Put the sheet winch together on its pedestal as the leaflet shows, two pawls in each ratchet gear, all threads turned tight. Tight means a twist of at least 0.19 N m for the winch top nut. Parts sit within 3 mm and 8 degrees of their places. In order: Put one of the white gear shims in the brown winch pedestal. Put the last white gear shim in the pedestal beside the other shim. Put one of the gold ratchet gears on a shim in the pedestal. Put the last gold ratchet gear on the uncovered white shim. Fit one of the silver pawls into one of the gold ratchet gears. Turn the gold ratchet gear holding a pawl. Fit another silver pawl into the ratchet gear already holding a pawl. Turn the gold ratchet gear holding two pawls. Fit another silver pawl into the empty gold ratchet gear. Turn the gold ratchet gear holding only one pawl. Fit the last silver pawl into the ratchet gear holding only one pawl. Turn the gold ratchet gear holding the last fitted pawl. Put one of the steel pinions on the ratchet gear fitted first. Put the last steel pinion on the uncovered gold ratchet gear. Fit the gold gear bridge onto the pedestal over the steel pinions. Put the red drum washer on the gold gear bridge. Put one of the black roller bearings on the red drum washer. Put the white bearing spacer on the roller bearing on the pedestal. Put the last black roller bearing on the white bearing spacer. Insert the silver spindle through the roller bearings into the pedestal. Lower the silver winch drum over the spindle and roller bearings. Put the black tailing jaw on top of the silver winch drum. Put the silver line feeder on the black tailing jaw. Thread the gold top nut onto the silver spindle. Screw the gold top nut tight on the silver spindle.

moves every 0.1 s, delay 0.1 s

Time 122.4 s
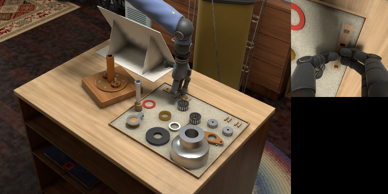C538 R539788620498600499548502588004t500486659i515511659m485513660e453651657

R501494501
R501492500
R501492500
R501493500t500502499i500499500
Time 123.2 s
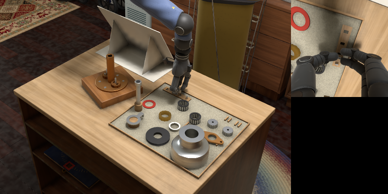C538 R538783620498600499548502588004t500486658i515511659m485513660e452648657

Rm500498499
hold
R501500501
R498498501500504500500t500501500
R493496501500510500500i500501501e492496507
R487494501500519500500e488494511
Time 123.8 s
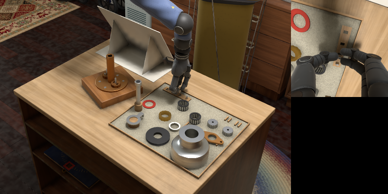C538 R537782620498600499553502584004t500485659i515511659m485513660e451648658

R481492501500526500500
R477489501500531500500
R476489501500533500500
R475489501500533500500e483495520
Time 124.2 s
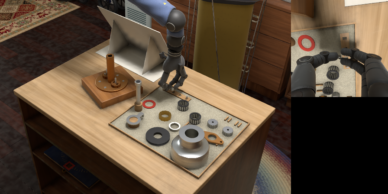C538 R527778620499600500584501554004t500485659i515512660m485513660e443647666

R475489501500533500500e484495520
R476488501500533500500e483494521
R476489501500533501500
R475489501500533501500
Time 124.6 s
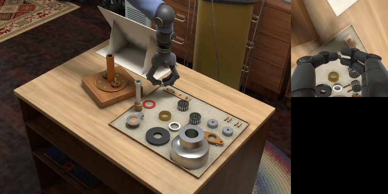C538 R516773620499600501600501507004t500486659i515512660m485513660e436644675

R475489501500533500500
R475489501499533500500
R476489502499533501500e487494520
R476488502500533501500
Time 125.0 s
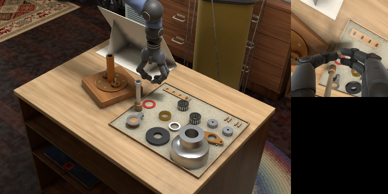C538 R505768621499600500591501458004t500485659i515512660m485513660e430643684

R476488501500533500500
R476488500500533500500
R475490501500533500500e490496519
R475491501500533501500e489496521
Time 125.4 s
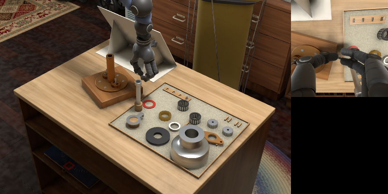C538 R494763621500600501560501420004t500485659i515512660m485513660e425642693

R476494502499533501500e491499519
R476498502500533501500e491502519
R476500501500533500500e492500517
R475502502499533501500
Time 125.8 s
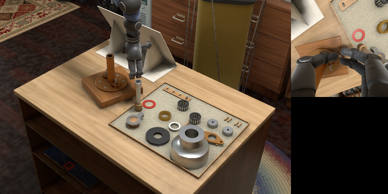C538 R483762621501600501514501401004t500485659i515512660m485513660e421642701

R475501501499533501500
R476502501499533501500
R478505501500531501500
R482509502500525501500
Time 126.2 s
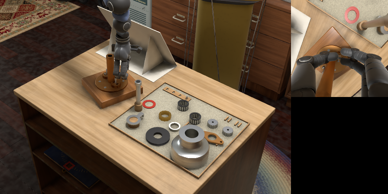C538 R472763621500600500466500406004t500485659i515512660m485513660e419644707

R488512501499518500500e498502506
R494512500499509500500e499503504
R499510501500503501500e500505501
R501507502e500503500
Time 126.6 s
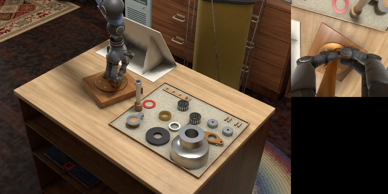C538 R468768622500600500450500413004t500485659i515512660m485513660e419645708

R501502500499500500500
hold
hold
hold
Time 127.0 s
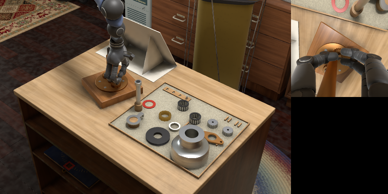C538 R468769621500600500450500413004t500485659i515512660m485513660e418645709

hold
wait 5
R501502501
R502504501
R502507500
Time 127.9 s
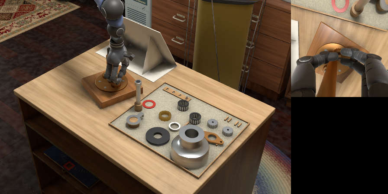C538 R468769621500600500450500413004t500485659i515512660m485513660e418646709

R502508500
R501507500
R501506500
R501504501
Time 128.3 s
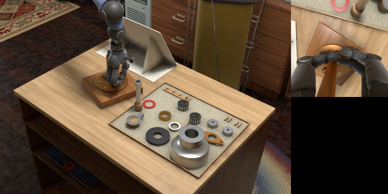C538 R468772621500600500450500413004t500485659i515512660m485513660e419647708

R501503501
hold
R501501501
hold
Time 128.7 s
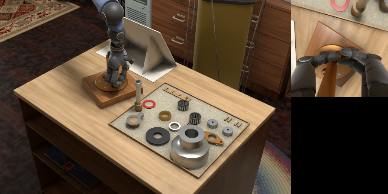C538 R468773621500600500450500413004t500485659i515512660m485513660e419648708

hold
R500500501
hold
R502501501
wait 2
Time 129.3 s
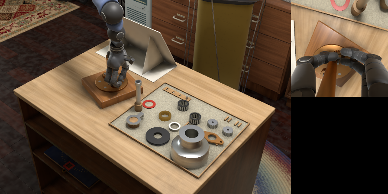C538 R468774621500600500450500413004t500485659i515512660m485513660e419648708

R501500500
R501501500
hold
hold
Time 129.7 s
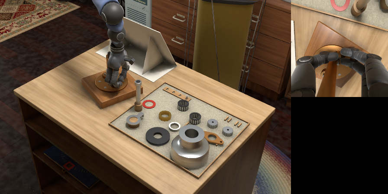C538 R468774621500600500450500413004t500485659i515512660m485513660e419648707

R501500501
hold
hold
R501501501
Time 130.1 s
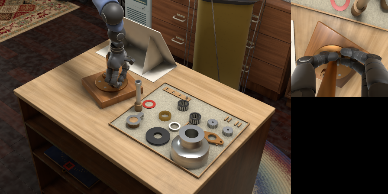C538 R468774621500600500450500413004t500485659i515512660m485513660e419648707

R501502501
R501503500
hold
R501501501
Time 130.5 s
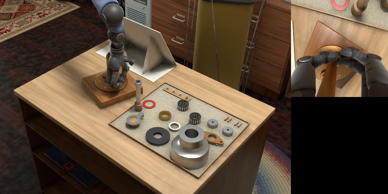C538 R468775621500600500450500413004t500485659i515512660m485513660e419649707

hold
hold
hold
Rm500499500
